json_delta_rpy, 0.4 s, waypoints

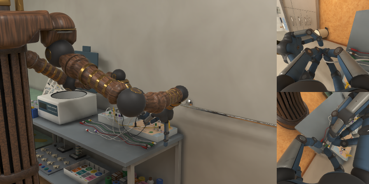R 513 -400 196, 0 71 -71, 100 -1 -1, 12, tips 0 -16 163, 147 0 157, 0 16 163, -146 0 158. L 513 -365 231, 0 -70 -71, -70 50 -50, 5, tips 0 12 178, 11 -1 179, 0 -13 178, -14 0 179. Base. Camera -650 -1413 755, 71 66 -24, 68 -73 -1

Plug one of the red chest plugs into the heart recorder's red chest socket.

{"right": {"position": {"x": -0.6, "y": -41.4, "z": 15.3}, "rotation": {"roll": 0.3, "pitch": 0.0, "yaw": 0.0}, "thumb": {"thumb_x": 0.0, "thumb_y": 0.3, "thumb_z": 0.0}, "index": {"index_x": 0.0, "index_y": 0.0, "index_z": -1.0}, "middle": {"middle_x": 0.0, "middle_y": 0.1, "middle_z": 0.0}, "ring": {"ring_x": 0.3, "ring_y": 0.0, "ring_z": 0.3}}, "left": {"position": {"x": 4.8, "y": 44.0, "z": -1.4}, "rotation": {"roll": 0.4, "pitch": 0.7, "yaw": 1.8}, "grip": 0.00, "thumb": {"thumb_x": 0.0, "thumb_y": -34.7, "thumb_z": -28.8}, "index": {"index_x": -48.8, "index_y": 1.2, "index_z": -46.9}, "middle": {"middle_x": -1.9, "middle_y": 48.0, "middle_z": -46.0}, "ring": {"ring_x": 50.0, "ring_y": 0.0, "ring_z": -46.0}}}
